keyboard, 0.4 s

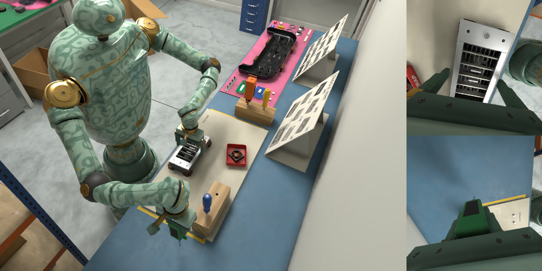R -74 866 377, -1 100 0, -88 -1 47, 42. L -50 993 796, -1 100 0, -89 0 46, 108. Base. Camera 1057, 0 75 66, 100 -1 0

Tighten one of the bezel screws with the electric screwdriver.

R> x10 L> a1 r9 w1
